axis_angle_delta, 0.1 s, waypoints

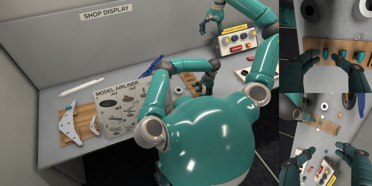R 460 -294 358, -1 0 -100, 90 43 -1, 52, tips 0 -35 146, 12 34 146, -12 34 146. L 283 -238 51, -6 1 -100, 100 0 -6, 29, tips 0 24 146, 12 -22 147, -12 -22 147. Base. Camera -208 341 930, 58 -18 -80, -33 -94 -3

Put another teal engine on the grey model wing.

right position: 0.0 0.0 0.1; rotation: 0.68 -0.73 -0.06 0.7; gripper: 5.1; thumb: 0.0 0.1 -0.1; index: 0.0 0.0 0.0; middle: 0.0 0.0 0.0
left position: 0.0 0.0 -0.8; rotation: -0.11 -0.68 -0.72 0.7; gripper: 2.9; thumb: 0.0 0.0 0.0; index: 0.0 0.0 0.0; middle: 0.0 0.0 0.0
base: 0.0 0.0 0.0
